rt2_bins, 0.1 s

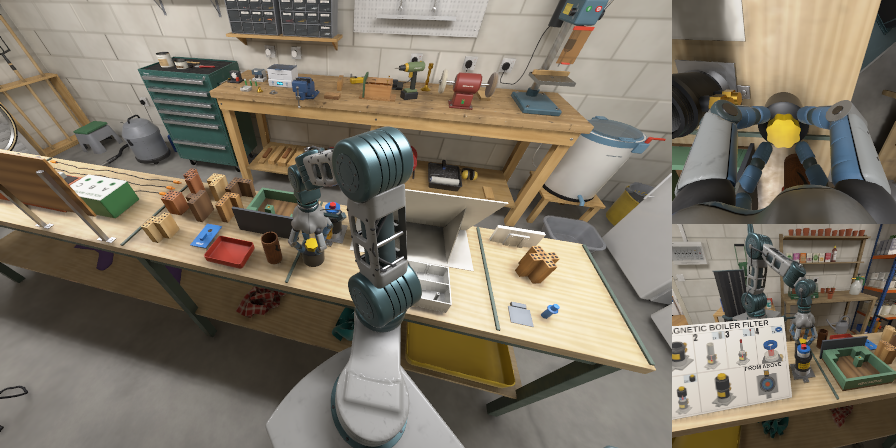R 501 -122 82, 0 0 -100, 0 100 0, 55, tips 0 -37 157, 37 0 158, 0 37 158, -37 0 157. Base. Camera 7 117 712, 59 -40 -71, -56 -83 0

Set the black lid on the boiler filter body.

0 128 128 128 128 128 128 182 128 130 128 126 128 128 128 125 128 130 128 128 128 128 128
